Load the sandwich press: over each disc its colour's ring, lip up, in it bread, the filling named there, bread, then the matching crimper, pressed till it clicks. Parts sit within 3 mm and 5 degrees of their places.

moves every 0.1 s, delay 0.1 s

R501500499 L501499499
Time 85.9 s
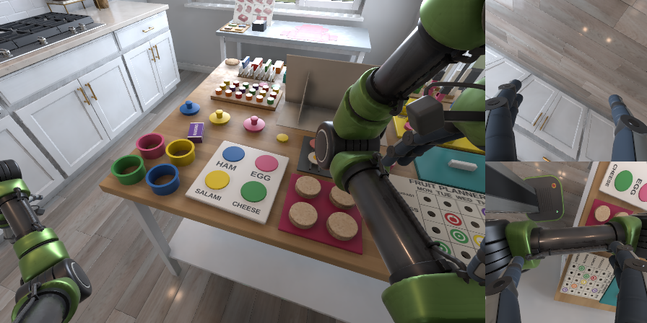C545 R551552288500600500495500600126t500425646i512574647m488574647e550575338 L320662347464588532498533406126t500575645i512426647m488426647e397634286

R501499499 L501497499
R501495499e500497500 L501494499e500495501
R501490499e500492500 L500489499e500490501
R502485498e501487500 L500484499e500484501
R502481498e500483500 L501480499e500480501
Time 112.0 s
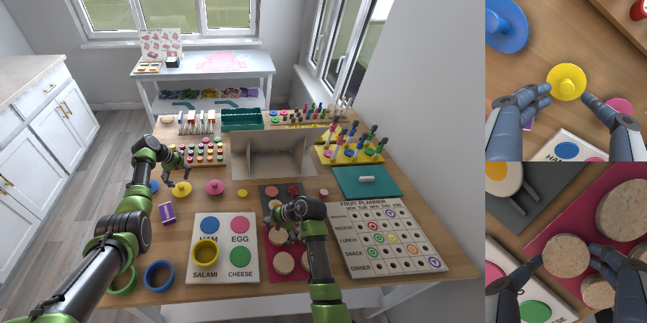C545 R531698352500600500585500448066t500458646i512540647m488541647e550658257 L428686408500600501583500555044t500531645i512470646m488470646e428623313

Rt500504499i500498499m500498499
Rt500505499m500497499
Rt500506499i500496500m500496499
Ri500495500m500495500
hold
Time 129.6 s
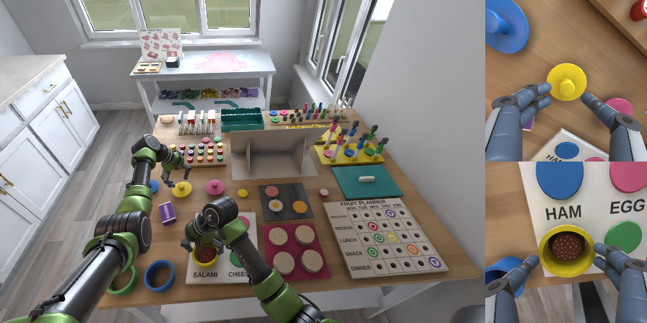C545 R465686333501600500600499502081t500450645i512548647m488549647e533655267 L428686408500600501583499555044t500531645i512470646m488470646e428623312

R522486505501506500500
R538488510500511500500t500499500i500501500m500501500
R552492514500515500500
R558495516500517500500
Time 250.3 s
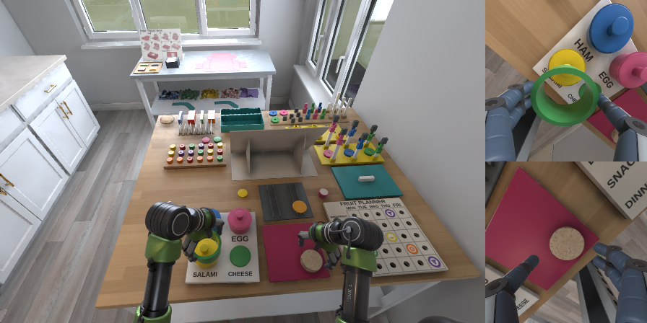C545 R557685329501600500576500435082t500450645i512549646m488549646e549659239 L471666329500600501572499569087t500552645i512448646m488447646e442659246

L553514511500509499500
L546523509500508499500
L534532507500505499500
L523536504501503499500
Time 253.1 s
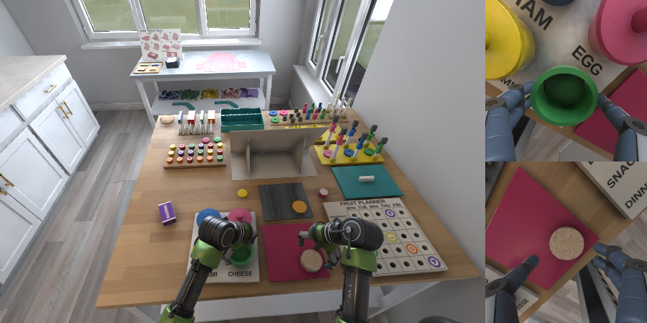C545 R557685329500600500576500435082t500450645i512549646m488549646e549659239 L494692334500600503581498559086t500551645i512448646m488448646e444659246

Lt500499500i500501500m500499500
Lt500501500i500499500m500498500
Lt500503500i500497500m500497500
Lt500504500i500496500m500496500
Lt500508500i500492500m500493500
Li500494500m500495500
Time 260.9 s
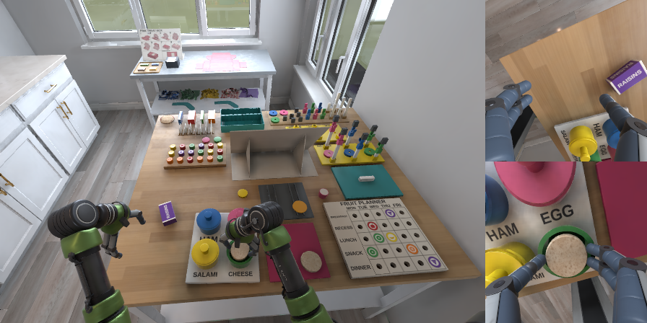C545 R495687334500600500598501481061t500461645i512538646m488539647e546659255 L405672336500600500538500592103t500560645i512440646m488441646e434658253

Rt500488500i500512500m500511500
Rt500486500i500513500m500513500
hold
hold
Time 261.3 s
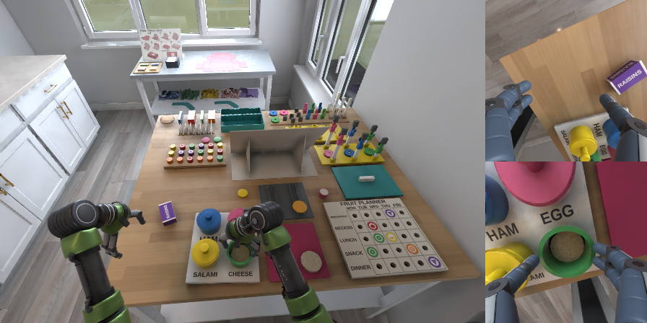C545 R495687334500600500598501481085t500448645i512550647m488550647e546659255 L405672336500600500538500592103t500560645i512440646m488441646e434658253

hold
hold
Ri500501500
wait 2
R502494500t500501500i500499500m500499500
R506488503
R517486513500501500500
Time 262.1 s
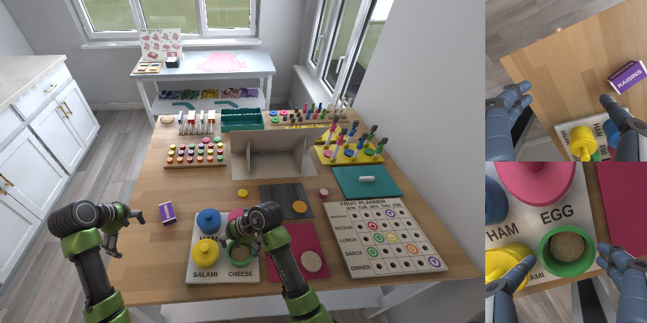C545 R495686334500600500598501481091t500445645i512554647m488554647e546659256 L405672336500600500538500592103t500560645i512440646m488441646e434658253

R530488523500502500500t500505500i500496500m500496500
R541492532500503500500t500506500i500489500m500490500
R547495537500503500500t500506500i500495500m500495500
R550498539500503500500t500506500i500495500m500495500
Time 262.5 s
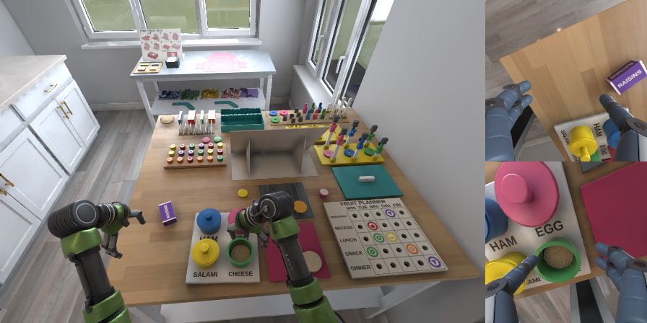C545 R504682341499600500598501479082t500450645i512549647m488549647e546658261 L405672336500600500538500592103t500560645i512440646m488441646e434658254

R551499540500503499500t500503500m500499500
R551499540500504499500t500506500i500495500m500495500
R551499540500504499500t500502500i500499500m500499500
R551499540500504500500t500505500i500497500m500496500
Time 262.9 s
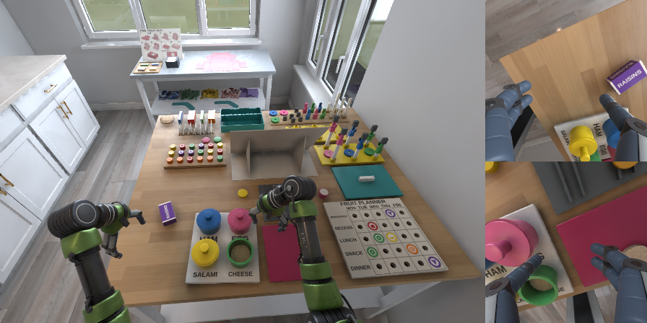C545 R522682356499600500597500475072t500455645i512544647m488545647e548656271 L405672336500600500538500592103t500560645i512440646m488441646e433658253

R551499540500503499500t500500501i500499500m500499500
R550500539500503499500
R549501538501504499500t500498500
R546503536
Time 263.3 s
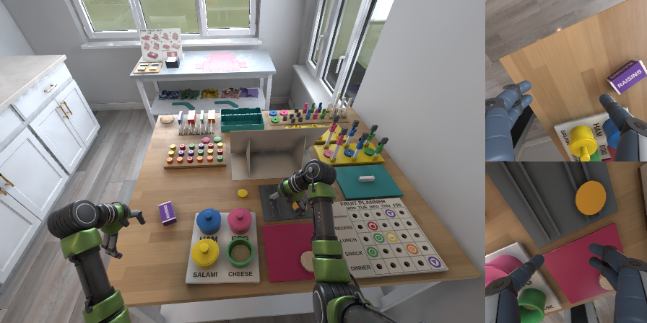C545 R540682371500600499596500471068t500457646i512542647m488542647e553651283 L405672336500600500538500592103t500560645i512440646m488441646e433658253

R541505532501503500500
R530508522
R518509513
R508507505500501499500
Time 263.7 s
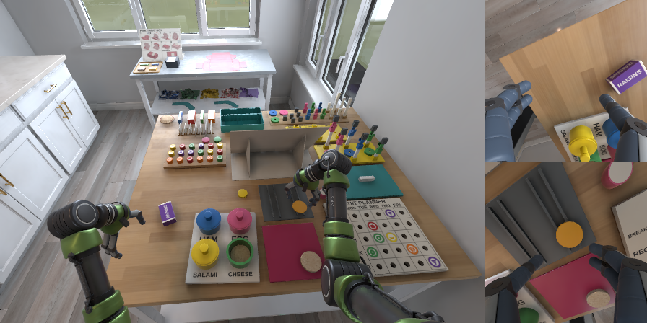C545 R555684382499600499595500467069t500456645i512542647m488542647e559645293 L405672336500600500538500592103t500560645i512440646m488441646e433658253

hold
hold
hold
R500503500501500500500
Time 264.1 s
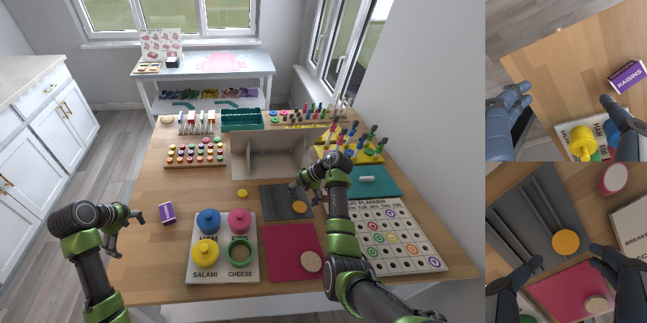C545 R557686384500600499594500467069t500456645i512542647m488542647e560644294 L405672336500600500538500592103t500560645i512440646m488441646e433658253

R500508500
R500517500
R500524501
R500526501501500500500
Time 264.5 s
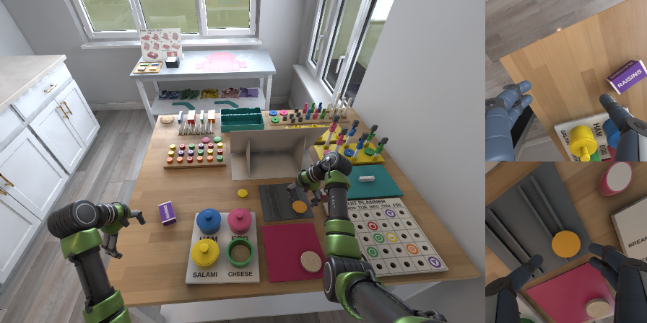C545 R557689385500600500594500467069t500456645i512542647m488542647e560645294 L405672336500600500538500592103t500560645i512440646m488441646e433658253

R500524500
R500519499
R500514499
R500507499
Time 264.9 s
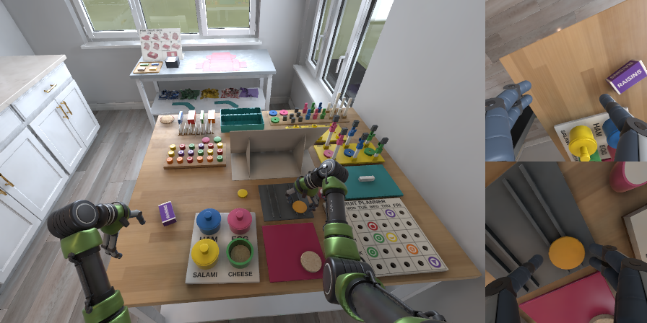C545 R557698385500600500594500467069t500456645i512542647m488542647e559645293 L405672336500600500538500592103t500560645i512440646m488441646e433658253

hold
R500500499
Rt500504500i500496500m500496500
Rt500512500i500488500m500488500
Rt500512500i500488500m500488500
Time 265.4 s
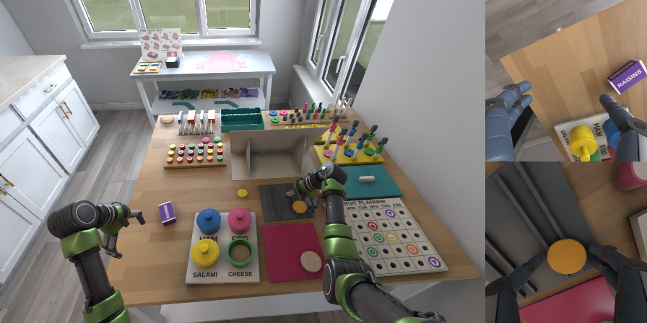C545 R557700385500600501594500467068t500457645i512542647m488542647e559645293 L405672336500600500538500592103t500560645i512440646m488441646e433658253

Rt500512500i500488500m500488500
Rt500501500i500499500m500499500
Rt500504499i500498499m500498499
hold
Rt500506499i500496499m500496499
hold
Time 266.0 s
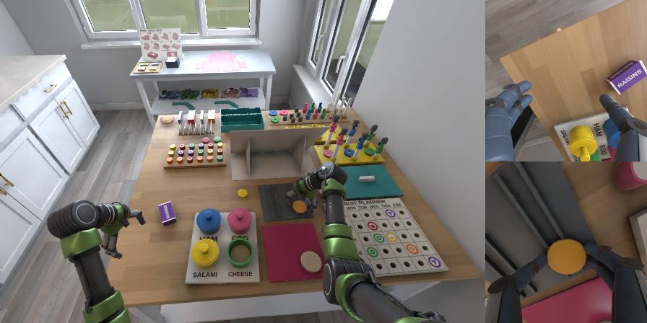C545 R557700385500600501594500467054t500464645i512535647m488535647e559645293 L405672336500600500538500592103t500560645i512440646m488441646e433658253

hold
R500493499
R499486498
R493477494
R485471487500499500500
R474471478500498500500
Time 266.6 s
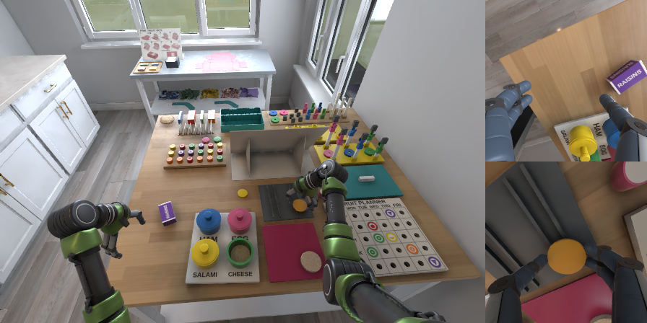C545 R557696384500600501594500467054t500464645i512535647m488535647e559645293 L405672336500600500538500592103t500560645i512440646m488441646e433658253

R465476470500497500500
R458483464499497500500
R456487461499497500500
R454490461499497501500
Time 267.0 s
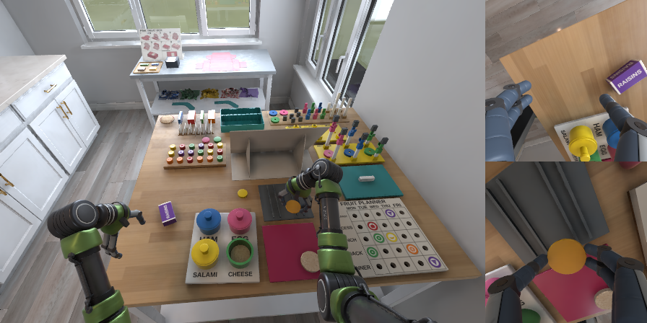C545 R545687375500600501595500469054t500464645i512535647m488535647e555650285 L405672336500600500538500592103t500560645i512440646m488441646e433658253

R454492461500497501500
R454492461500496501500
R454492460499496500500
R454492460499496500500
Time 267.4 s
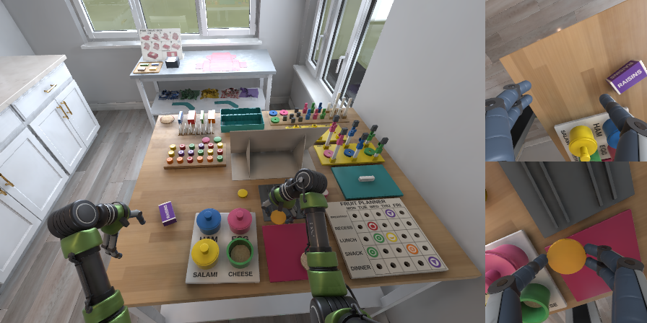C545 R528684361500600501596500473054t500464645i512535647m488535647e550655274 L405672336500600500538500592103t500560645i512440646m488441646e433658253

R454492460499497500500
R454492461500497501500
R454492461500497501500
R457493464500497501500
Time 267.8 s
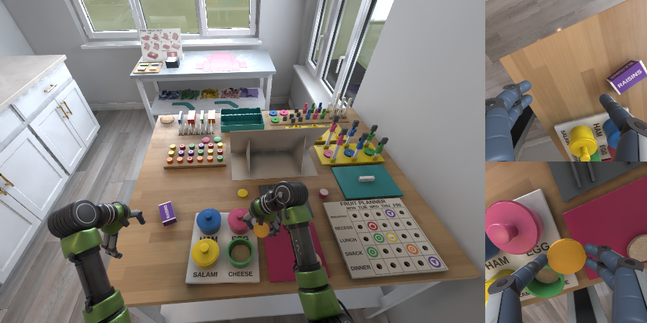C545 R511681347501600500597500477054t500464645i512535647m488535647e546657265 L405672336500600500538500592103t500560645i512440646m488441646e434658253

R462494468499497501500
R472495475
R482496483
R491498491500499500500
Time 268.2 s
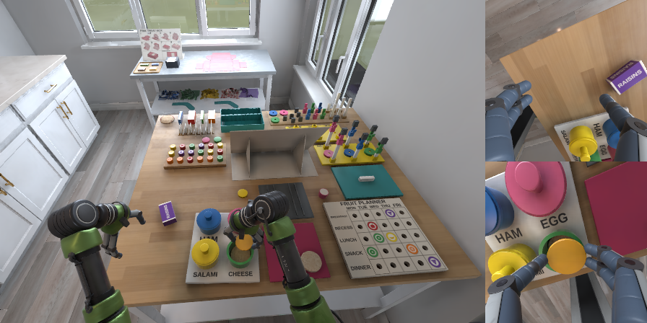C545 R497679336500600500598500481054t500464645i512535647m488535647e545658259 L405672336500600500538500592103t500560645i512440646m488441646e434658253

hold
hold
hold
hold
hold
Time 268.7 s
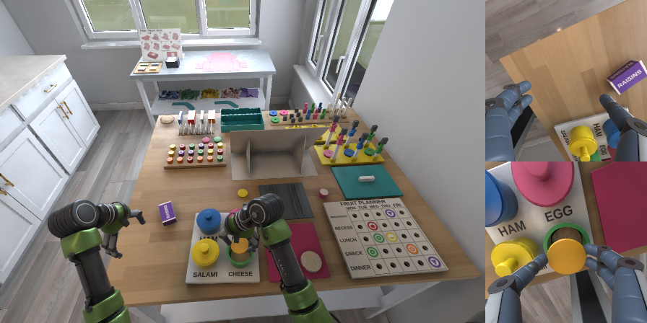C545 R494678334500600500598500482054t500464645i512535647m488535647e545658259 L405672336500600500538500592103t500560645i512440646m488441646e434658253

hold
R502499500
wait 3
R500504498
R500509498
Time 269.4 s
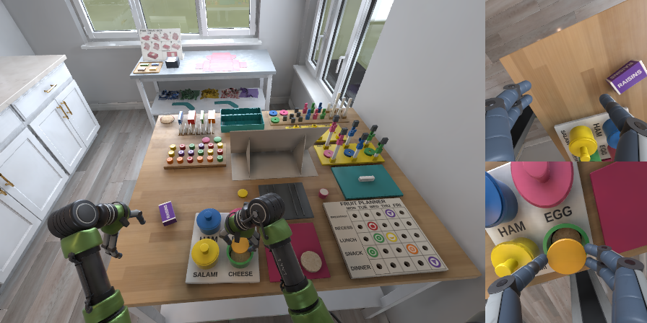C545 R495678334500600500598500482054t500464645i512535647m488535647e545658259 L405672336500600500538500592103t500560645i512440646m488441646e434658253

R500516498
R500519498
R500517498
R500512499
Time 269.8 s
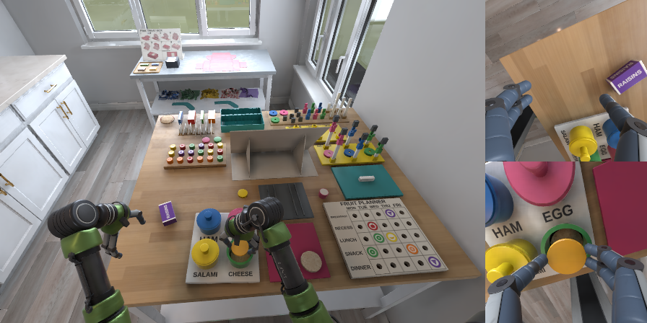C545 R494683333500600500598500482054t500464645i512535647m488535647e546658257 L405672336500600500538500592103t500560645i512440646m488441646e434658253

hold
R501502499t500504500i500497500m500497500
Rt500501500i500499500m500499500
R501500499t500499500i500501500m500501500
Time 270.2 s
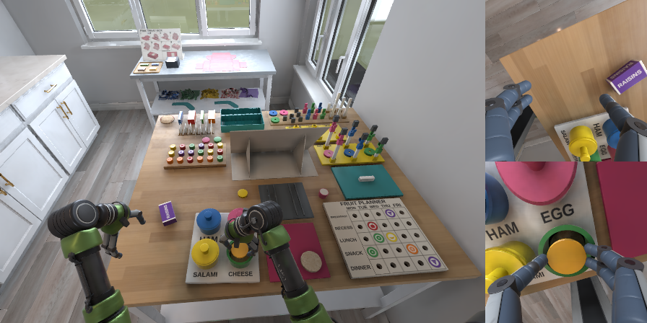C545 R494687333500600500598500482054t500464645i512535647m488535647e546658256 L405672336500600500538500592103t500560645i512440646m488441646e434658253

Rt500498500i500502500m500502500
Rt500497500i500504500m500504500
Rt500496500i500505500m500505500
Rt500488500i500511500m500511500
Ri500510500m500510500
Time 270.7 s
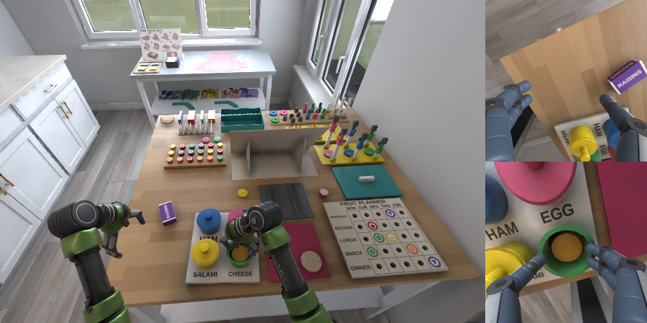C545 R494687333500600500598500482061t500461646i512539647m488539647e546658256 L405672336500600500538500592103t500560645i512440646m488441646e434658253

hold
hold
hold
Ri500501500
hold
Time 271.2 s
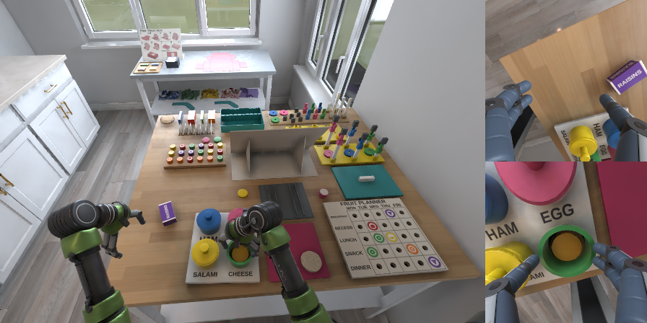C545 R494687333500600500598500482081t500450646i512548647m488548647e546658256 L405672336500600500538500592103t500560645i512440646m488441646e434658253

hold
R502494499
R506489498500502500500
R519487498500505500500
R535489497500508500500t500499500i500501500m500501500
R548492496500511500500
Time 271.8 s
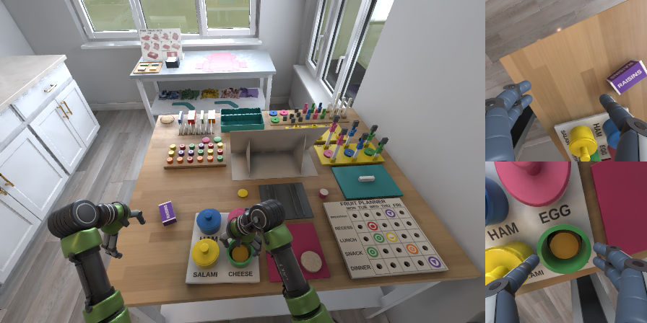C545 R497684333500600500598500479081t500450646i512549647m488548647e547659255 L405672336500600500538500592103t500560645i512440646m488441646e434658253

R556494495500513500500
R560497494500514500500
R561499494500514500500
R561500495500514499500
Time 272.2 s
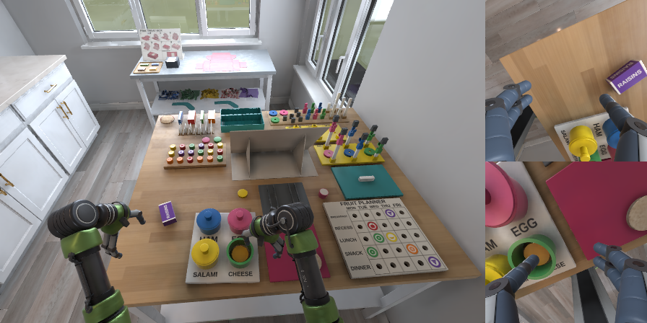C545 R516682332499600500594501465082t500450646i512549647m488549647e550659248 L405672336500600500538500592103t500560645i512440646m488441646e433658253

R561500495500515499500
R561500495500515499500
R559501495501514499500
R555504495500513499500
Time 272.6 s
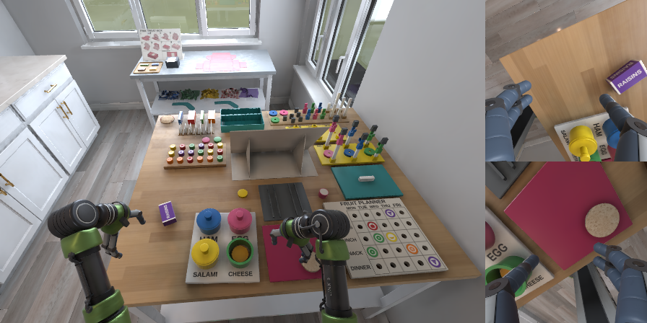C545 R538682330499600500585501448082t500450646i512549647m488549647e551659241 L405672336500600500538500592103t500560645i512440646m488441646e433658254

R548507496500511499500
R535509497500508499500
R521510498500505499500
R510507499
